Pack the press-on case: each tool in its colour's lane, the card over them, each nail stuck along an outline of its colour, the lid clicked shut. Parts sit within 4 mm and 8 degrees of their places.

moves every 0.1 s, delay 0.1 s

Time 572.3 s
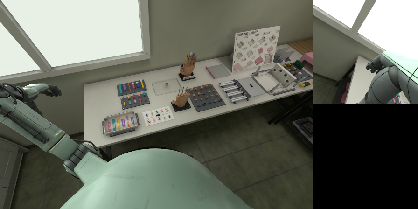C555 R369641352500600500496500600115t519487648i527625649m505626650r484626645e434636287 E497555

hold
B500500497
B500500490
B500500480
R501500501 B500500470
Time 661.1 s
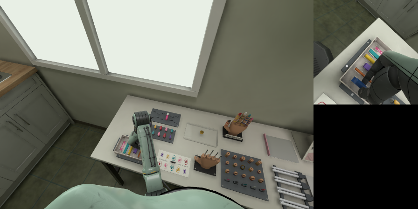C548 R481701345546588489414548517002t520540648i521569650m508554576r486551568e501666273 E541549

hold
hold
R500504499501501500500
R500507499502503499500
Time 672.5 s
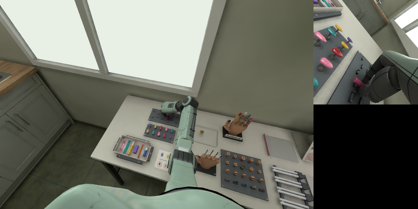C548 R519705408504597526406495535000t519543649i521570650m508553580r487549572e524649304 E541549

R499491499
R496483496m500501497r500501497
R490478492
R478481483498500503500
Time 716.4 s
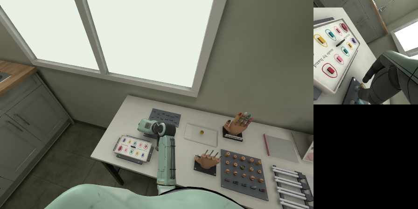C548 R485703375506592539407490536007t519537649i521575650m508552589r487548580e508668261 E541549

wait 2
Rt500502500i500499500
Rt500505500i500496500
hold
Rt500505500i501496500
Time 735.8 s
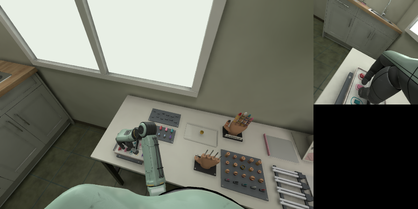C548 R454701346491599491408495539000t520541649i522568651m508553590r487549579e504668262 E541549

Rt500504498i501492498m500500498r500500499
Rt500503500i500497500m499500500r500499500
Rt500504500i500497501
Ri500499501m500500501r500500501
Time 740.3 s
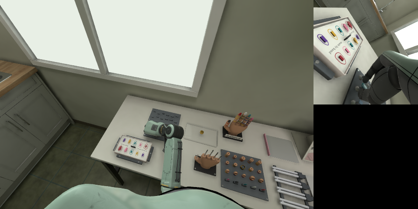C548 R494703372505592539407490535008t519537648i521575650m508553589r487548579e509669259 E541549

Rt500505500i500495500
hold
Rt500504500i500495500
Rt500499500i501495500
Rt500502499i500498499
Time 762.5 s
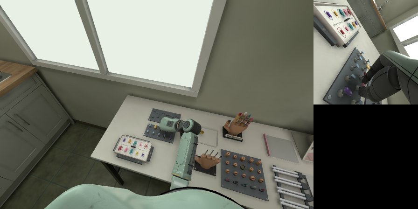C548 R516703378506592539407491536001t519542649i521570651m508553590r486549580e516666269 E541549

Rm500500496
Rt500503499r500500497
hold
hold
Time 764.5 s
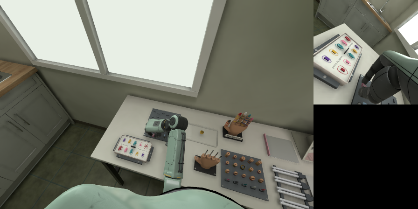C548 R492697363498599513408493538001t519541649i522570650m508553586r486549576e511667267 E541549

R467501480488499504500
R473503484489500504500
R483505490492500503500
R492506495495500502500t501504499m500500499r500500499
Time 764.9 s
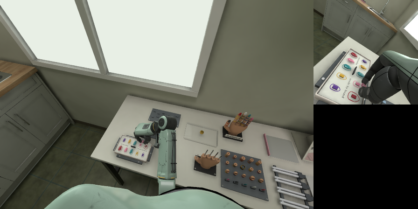C548 R477698353493600496408495538001t519541649i522570650m508553586r486549576e508667267 E541549

R497504498
hold
hold
hold
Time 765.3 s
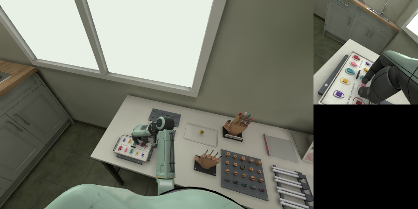C548 R475699352492599491408496538001t520541649i522570650m508553585r486549575e508667267 E541549

R499503501
R498507501
R499506501
R500504500
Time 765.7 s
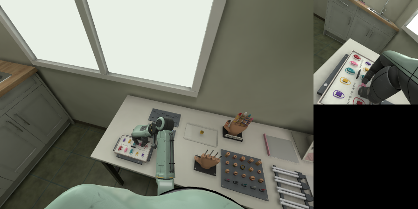C548 R474701352491599491408495538001t520541649i522570650m508553585r486549575e508667267 E541549

R500502500501500500500
Rt501503499i500498499
Rt500501500i500499500
Rt500499500i500501500
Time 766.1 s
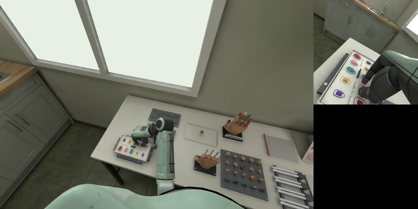C548 R474702352491599492408495538001t520541649i522570650m508553585r486549575e508667266 E541549

hold
Rt500499500i500501500
Rt500499500i500501500
Rt500497500i500503500
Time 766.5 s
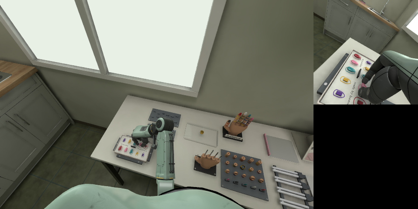C548 R474702352491599492408495538003t520540649i522571650m508553585r486549575e508667266 E541549

hold
Rt500498500i499503500m500500502r500500502
Rr500500503
Rm500500503r500500504
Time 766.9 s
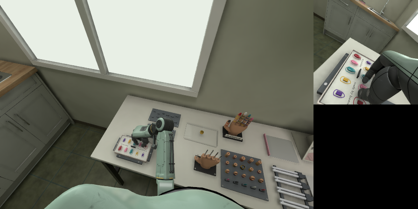C548 R474702352491599492408495538007t520537649i521574650m508553586r486549576e508667266 E541549

hold
Rt500501500m500500502
Rm500500502
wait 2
R500498500
R500496501t500502500i500497500
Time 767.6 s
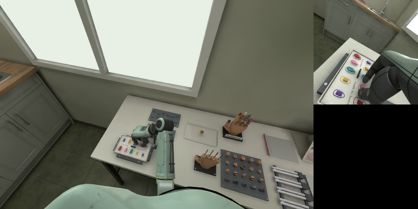C548 R474702352491599492408495538006t520538649i521575650m508553590r486549579e508667266 E541549

R501497504t500506500i501494500
R501498507499501500500i501494500
R501499505t500502499i501498499
Rt500505498i501494498m500500499r500500499
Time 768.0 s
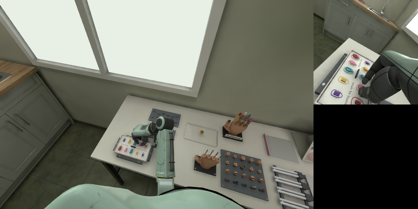C548 R475701354491599492408495539000t520542649i522570651m508553590r486549579e508667268 E541549

Rt500501500i500499500m500499500r500500501
Rt500502501i500498501
Rt500501501i500498501m500500501
Rt500504500i500495500
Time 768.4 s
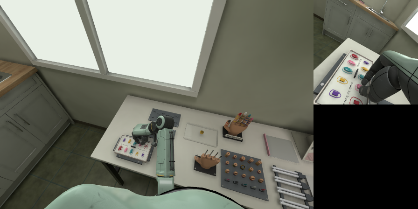C548 R475701354491599491408495539000t520545648i522567650m508552589r486549580e508667269 E541549

Rt500505500
R500501500t500504499i501496499m500500499r500500499
R500504500t500508497i501492497m500500497r500500497
R500505500t500508497i501491497m500499496r500500496
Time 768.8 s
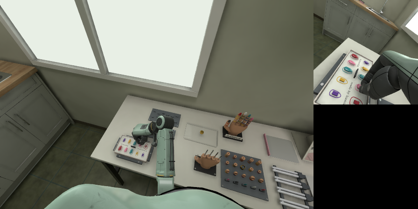C548 R475701354491599491408495539000t520548649i522564651m508552590r486549580e508667269 E541549

R500505500t500504499i501495499m500500496
R500505500t501508498i502492498m500500496r500500497
R500506500t501513496i502487496m500500496r500500497
Ri502487495m500500496r500500497
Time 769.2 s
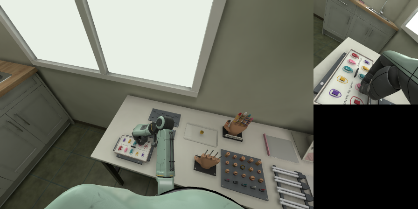C548 R475702355491599492408495539000t520548649i523562650m508552585r486549576e508667269 E541549

R500506499500500500500m500500496r500501497
Rt501514495m500500496r500501497
Rm500500496r500501497
Rr500501497
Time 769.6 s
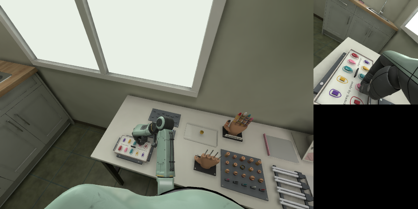C548 R475702355491599492408495539000t520548649i523562650m508552580r486550572e508667269 E541549

R500503499501500499500t501511496i502489496m500500499r500500499
R500497499503500499500t500502499i500499499m500500505r500499503
R504491504506500498500t500492500i498512501m500500507r501498508
R510487512510500497500t500489500i498513500m500500507r500499510
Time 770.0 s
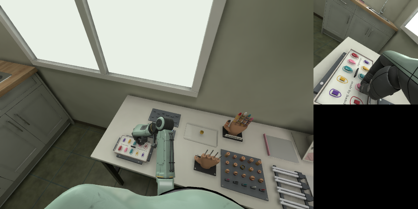C548 R475701354492599494408495539000t520548648i523563650m508552578r486550570e508667267 E541549

R517489521512500496500m500501508
R524494529513500496500m500500503r500500503
R528498535513500496500m500500503
R529501537513500496500m500500502
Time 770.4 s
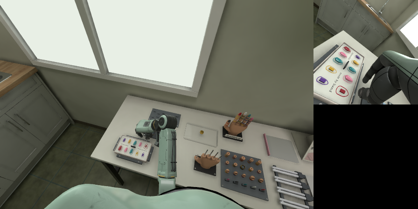C548 R482697364497599511408493538006t519538648i521575650m508553588r486549580e509667269 E541549

R526501533514500496500
R522501528514500496500
R517501520512500496500
R511502512509500497500
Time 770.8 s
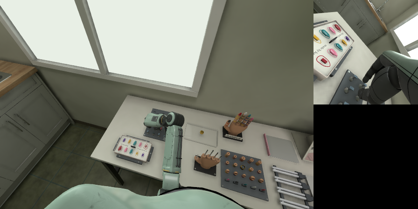C548 R494697379503595531407491536007t520538648i521576650m508553590r487548580e511666273 E541549

R505502506505501498500
R501501502
hold
R500500500
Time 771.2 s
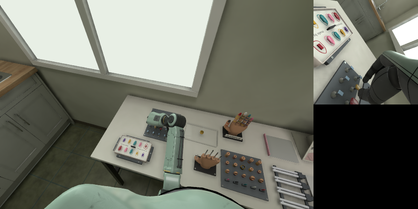C548 R497698383506592539407491536007t520538648i521576650m508553590r487548580e512666272 E541549

hold
R500503500
R500507500501499500500
R500510500
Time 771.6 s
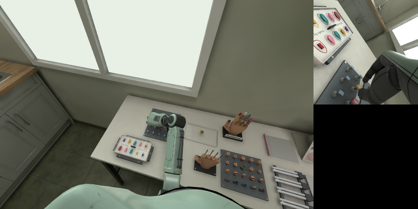C548 R497699383506592539407491536007t520538648i521576650m508553590r487548580e512666272 E541549

R500510500
R500508500
R500505500
R500503500
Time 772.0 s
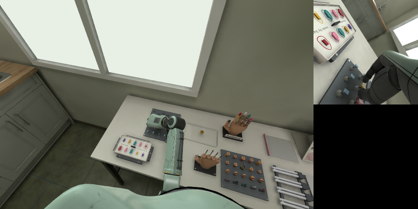C548 R497703384506592540407490535007t520538648i521576650m508553590r487548580e512666271 E541549

hold
hold
Rt500500501i500498500
Rt500504501i501494500
Rt500504500
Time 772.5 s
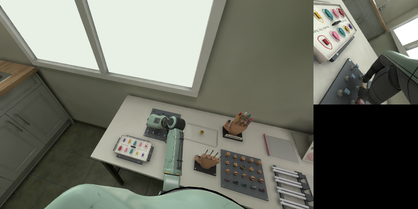C548 R497703384506592540407490535006t519538649i521575650m508553590r487548580e512666271 E541549

Rt500506500i501494500
Rt500506500i500494500
Rt500503499i500497499m500500499r500500499
Rm500500497r500500498
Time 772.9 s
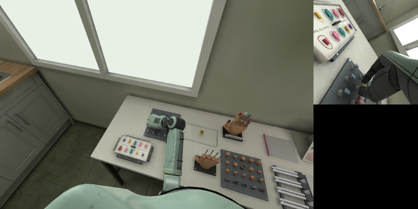C548 R497703384506592540407490535000t519542650i521570651m508553590r487548580e511666271 E541549

Rm500500496r500500497
hold
hold
R500499500
R500498500m500500499r500501499
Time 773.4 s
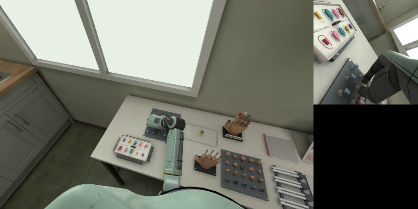C548 R497703384506592540407490535001t519542649i521570650m508553586r487548577e511666271 E541549

R500498500
R500497500
R500496500
R500495500
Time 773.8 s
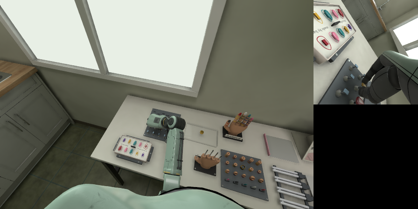C548 R497702384506592540407490535001t519542649i521570650m508553585r487549576e512666271 E541549

R499492498498500501500
R497489495496500501500
R491490486493500502500
R485493475490500503500
